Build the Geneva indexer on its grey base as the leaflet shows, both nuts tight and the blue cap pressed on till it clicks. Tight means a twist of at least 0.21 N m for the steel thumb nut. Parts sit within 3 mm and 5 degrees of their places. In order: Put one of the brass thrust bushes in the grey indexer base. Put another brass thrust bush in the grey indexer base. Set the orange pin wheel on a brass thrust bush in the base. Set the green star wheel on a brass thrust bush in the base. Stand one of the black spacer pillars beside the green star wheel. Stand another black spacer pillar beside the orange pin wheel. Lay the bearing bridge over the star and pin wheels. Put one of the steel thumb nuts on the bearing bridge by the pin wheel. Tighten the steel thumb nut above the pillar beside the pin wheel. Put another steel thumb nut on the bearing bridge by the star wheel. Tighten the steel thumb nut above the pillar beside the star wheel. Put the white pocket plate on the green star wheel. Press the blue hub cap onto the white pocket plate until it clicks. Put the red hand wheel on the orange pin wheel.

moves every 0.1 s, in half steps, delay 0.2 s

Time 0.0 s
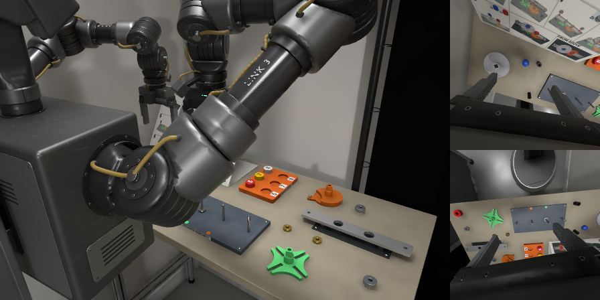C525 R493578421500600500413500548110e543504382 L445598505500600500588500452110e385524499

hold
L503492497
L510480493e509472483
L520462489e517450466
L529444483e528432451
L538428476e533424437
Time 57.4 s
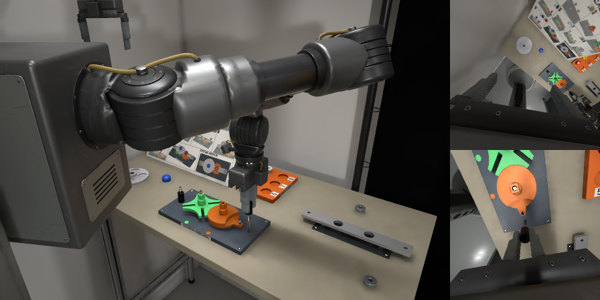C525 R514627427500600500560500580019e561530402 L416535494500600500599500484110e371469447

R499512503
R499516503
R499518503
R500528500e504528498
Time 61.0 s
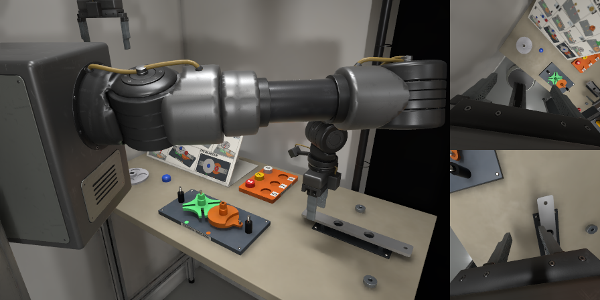C525 R560630425499600500560500580058e569538371 L416535494500600500599500484110e371469447

R577528500
R548530500
R524524500
hold
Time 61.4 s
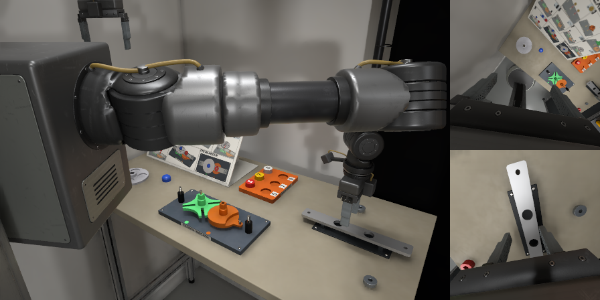C525 R580635425499600500560500580058e569539371 L416535494500600500599500484110e371469447

R501502502
hold
hold
hold
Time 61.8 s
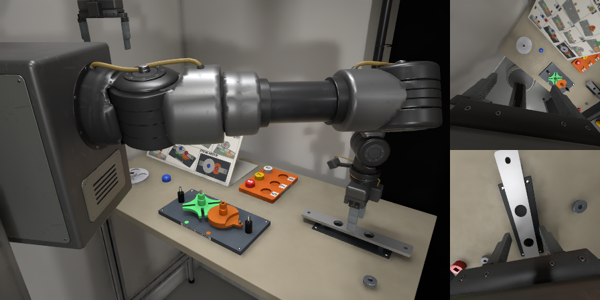C525 R583638425500600500560500580058e569539373 L416535494500600500599500484110e371469447

R500500500
R500508500
R499524503
R497536503
R499538503
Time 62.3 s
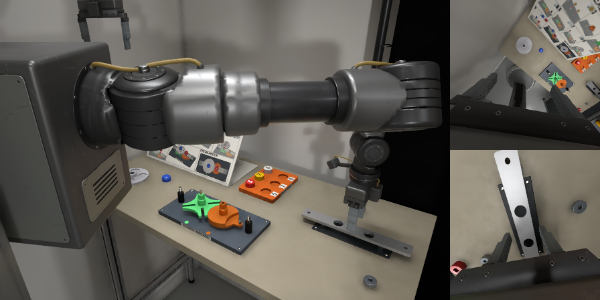C525 R583639425500600500560500580058e569540373 L416535494500600500599500484110e371469447

R500530500
hold
hold
hold
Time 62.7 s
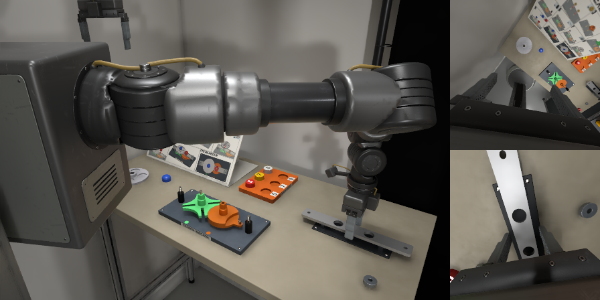C525 R583646425500600500560500580058e568541377 L416535494500600500599500484110e371469447

R500498500500500500460
R500500500500500500460
R500500500500500500460
hold
hold
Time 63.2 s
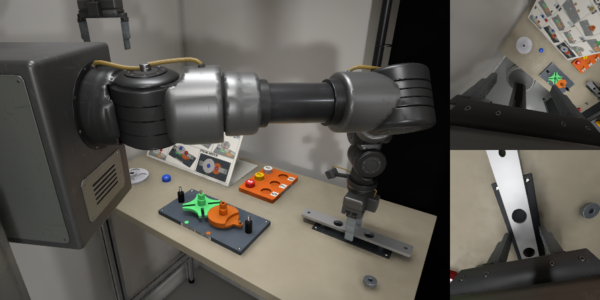C525 R583646425500600500560500580058e568542377 L416535494500600500599500484110e371469447

hold
R498500501500500500460
R498500501500500500462
hold
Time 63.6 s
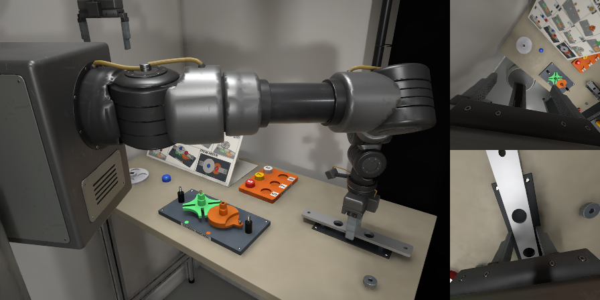C525 R583646425500600500560500580038e568542377 L416535494500600500599500484110e371469447

hold
R498492501
R492478502
R476464505
R450454510
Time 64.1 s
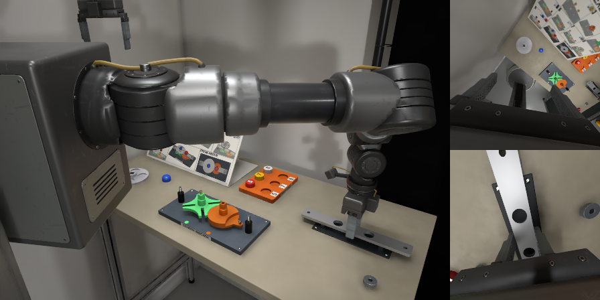C525 R583646425500600500560500580038e568542377 L416535494500600500599500484110e371469447

R423454515
R404462522
R394470524
R389476526
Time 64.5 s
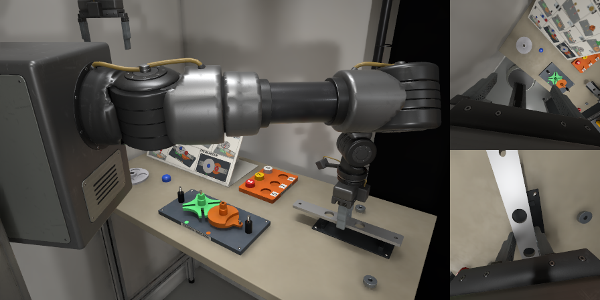C525 R575638427500600500560500580038e569540374 L416535494500600500599500484110e371469447

R390480524
R387480523
R389480522e487484563
R387480523
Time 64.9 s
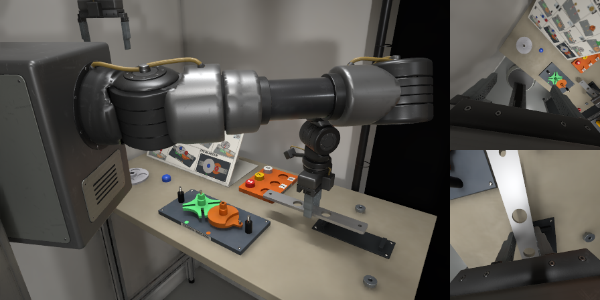C525 R553633432501600500560499580038e568538379 L416535494500600500599500484110e371469447

R388480525
R387480523
R390480524e464486594
R387480523e452482603
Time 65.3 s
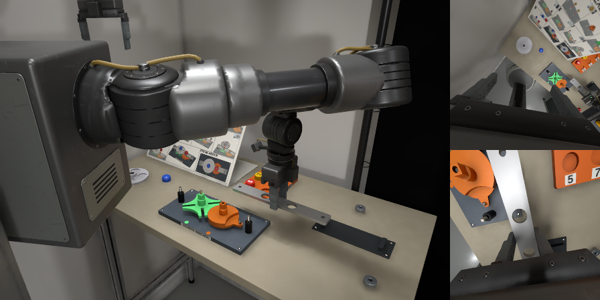C525 R532630436500600500560500580038e565536393 L416535494500600500599500484110e371469447

R388480525e443478607
R385482524
R392494523
R405506519
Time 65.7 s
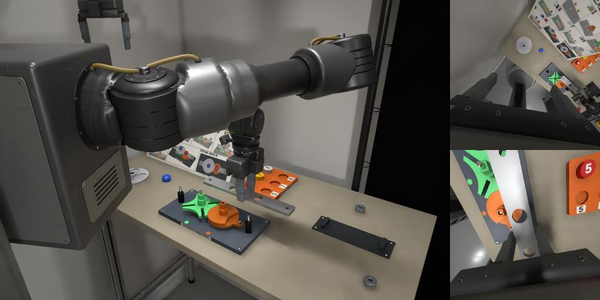C525 R510626441500600500560500580038e557533412 L416534494500600500599500484110e371470446

R430518515
R458526508
R484522503
R496512500
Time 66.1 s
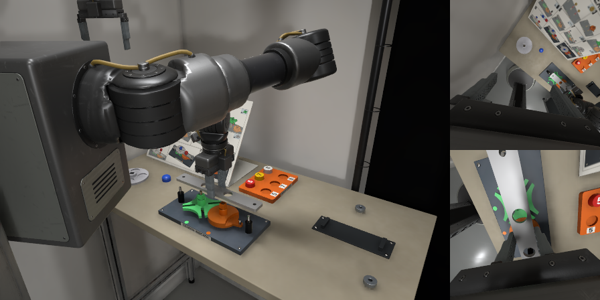C525 R491627445500600500560500580038e544533430 L416535494500600500599500484110e371469447

hold
hold
hold
R500504500
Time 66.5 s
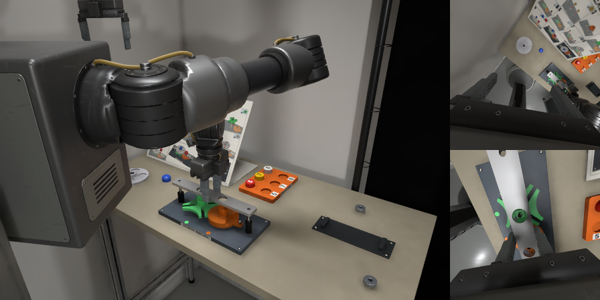C525 R489630445500600500560500580038e542536432 L416535494500600500599500484110e371469447

R502512499
R502518499
R499518498
R500518500
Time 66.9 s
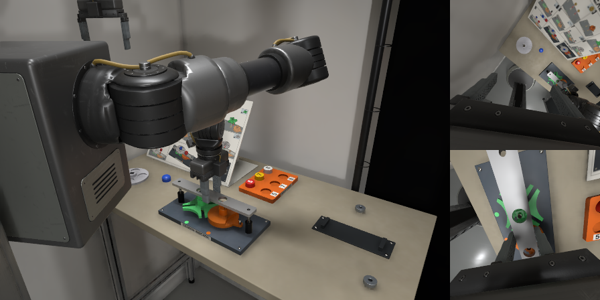C525 R489631445500600500560500580038e542537432 L416535494500600500599500484110e371469447

R499520498
R499522498
R500522500
R500514500
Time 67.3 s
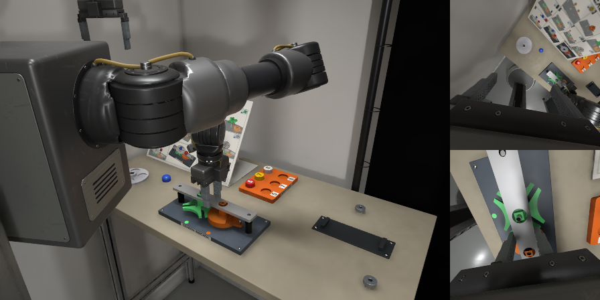C525 R489635445500600500560500580038e542540432 L416535494500600500599500484110e371469447

hold
hold
R500500500500500500516
hold
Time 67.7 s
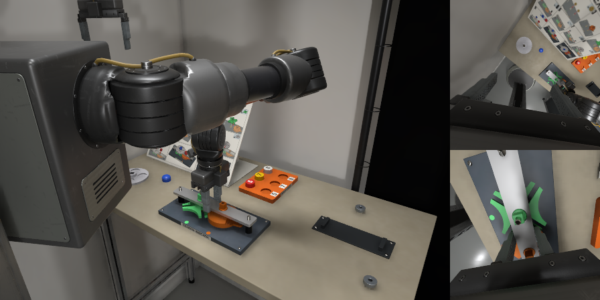C525 R489638445500600500560500580038e542542433 L416535494500600500599500484110e371469447

hold
hold
R500498500
R500484500e499480503
R506466499500502500500
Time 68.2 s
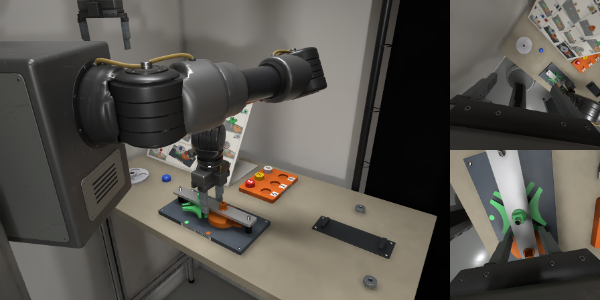C525 R489638445500600500560500580054e542542433 L416535494500600500599500484110e371469447

R524446500
R547436503500504500500
R579448506500506500500
R602472506500508500500
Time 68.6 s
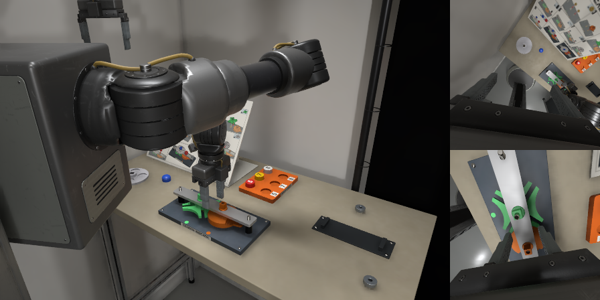C525 R491633445500600500561500580054e543537431 L416535494500600500599500484110e371470446

R618494508500508500500
R618506508500508500494
R618512508499508498500e541504426
R618514508499508498500e531504438
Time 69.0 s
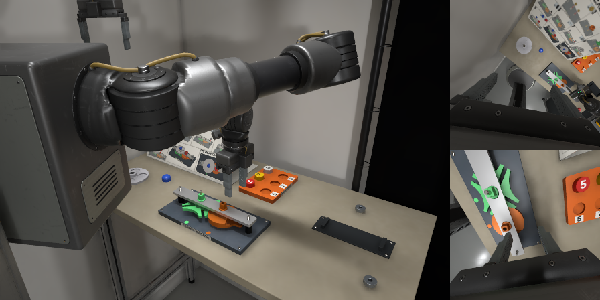C525 R509626447500600500564500577054e555533415 L416535494500600500599500484110e371470446

R618512508500508500500e524506443
R618512508500508500500e522510448
R616512509502508499500e515510460
R618512508501508497500e510504474
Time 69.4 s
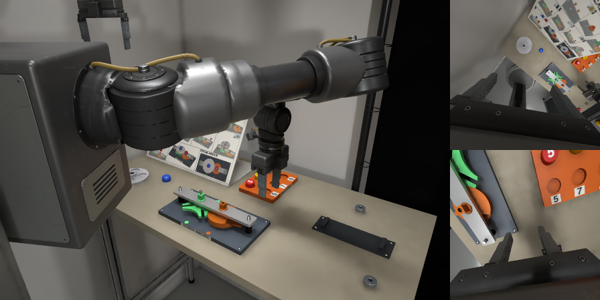C525 R533628448499600499568501573047e562534402 L416535494500600500599500484110e371469447

R618512508501508497500
R616512509501508497500
R616512509502508499500
R619514510500508500500
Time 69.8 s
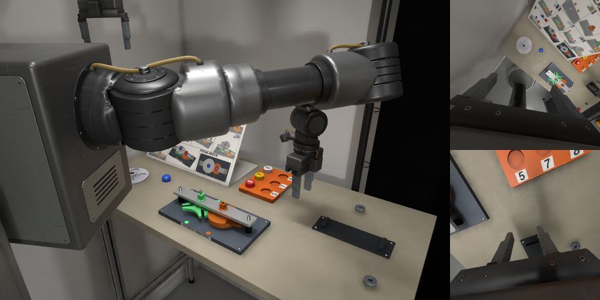C525 R556631450500600500572501569048e564535396 L416535494500600500599500484110e371470446

R616514509499508498500
R617516510499508498500
R605522509501508497500
R589526508501506497500
